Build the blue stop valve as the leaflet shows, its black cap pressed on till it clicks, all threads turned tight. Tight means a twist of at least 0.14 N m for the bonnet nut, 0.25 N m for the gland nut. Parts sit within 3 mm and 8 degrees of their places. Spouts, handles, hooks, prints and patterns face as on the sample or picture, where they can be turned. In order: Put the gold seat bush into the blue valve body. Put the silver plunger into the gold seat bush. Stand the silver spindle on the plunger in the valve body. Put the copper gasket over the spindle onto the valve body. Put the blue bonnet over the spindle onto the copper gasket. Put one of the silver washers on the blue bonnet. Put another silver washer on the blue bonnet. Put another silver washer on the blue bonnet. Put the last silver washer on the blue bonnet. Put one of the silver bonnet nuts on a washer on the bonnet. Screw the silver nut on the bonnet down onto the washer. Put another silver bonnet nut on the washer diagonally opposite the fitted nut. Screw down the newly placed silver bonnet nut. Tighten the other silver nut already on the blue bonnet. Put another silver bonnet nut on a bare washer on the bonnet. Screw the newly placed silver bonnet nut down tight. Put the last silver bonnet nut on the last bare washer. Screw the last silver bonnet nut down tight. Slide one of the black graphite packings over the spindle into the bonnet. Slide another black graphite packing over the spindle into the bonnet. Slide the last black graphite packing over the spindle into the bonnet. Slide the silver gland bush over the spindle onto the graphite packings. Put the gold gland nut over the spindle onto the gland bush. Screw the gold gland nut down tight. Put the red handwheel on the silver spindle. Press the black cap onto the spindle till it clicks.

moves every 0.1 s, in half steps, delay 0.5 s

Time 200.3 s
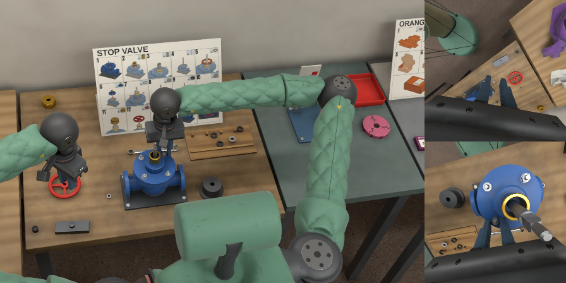C552 R499880527503600493408500460013e623822546 L439838469501600500420501560020e349789381

R504498498500610500500
R504498498500600502510
R504496498500570502508
R502496498500534500500
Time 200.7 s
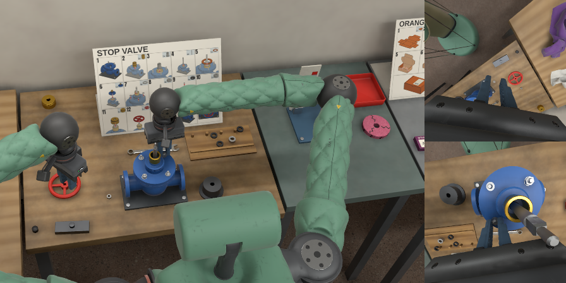C552 R499880527501600493401500485012e624821545 L439838469500600500420501560020e349789381

R502498498500482500500e492502503
R502498500500436500500
R502498500500406500500
R502498500500394500500e483516506
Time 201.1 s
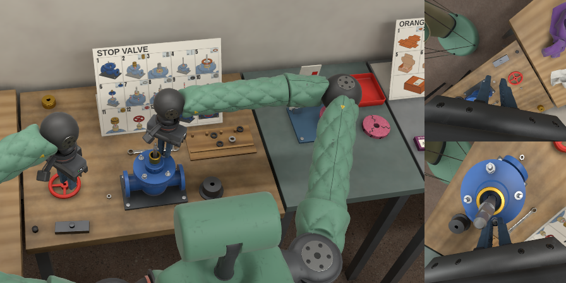C552 R500880527496600495419500559022e627820544 L439838469501600500420501560020e349789381

R500496500500396500500
R500496498500402500500
R501498496500426500500e482506504
R502498498500466500500
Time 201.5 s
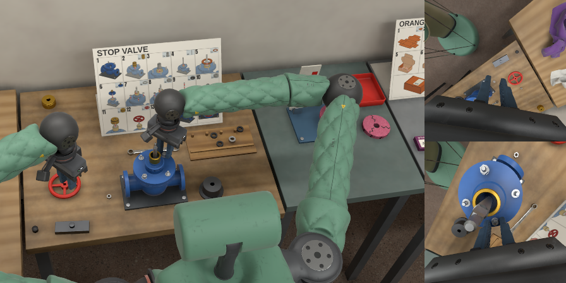C552 R500880527498600494407500536020e626820545 L439838468501600500420501560020e349789381

R502498500500492500500
hold
R504498499500500500486
hold
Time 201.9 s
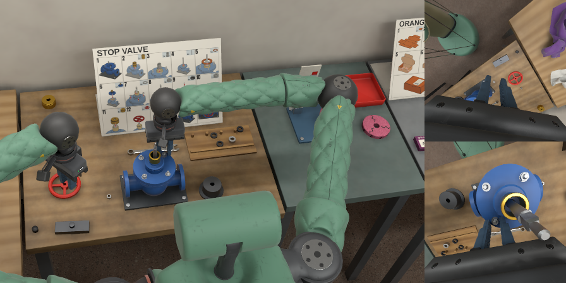C552 R499880527502600494406500465020e623822546 L439838469500600500420501560020e349789381

R502496498500502500500
R502496498500514500500
R504496498500530500500
R504496498500542500500
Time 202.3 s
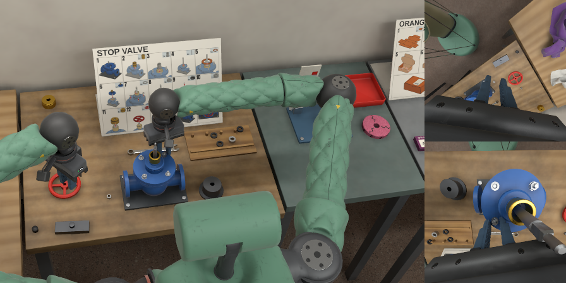C552 R499880527503600494409500458013e623821546 L439838469500600500420501560020e349789381

R504496498500548500500
R504496498500548500500
R504496498500546500500
R504496498500546500500
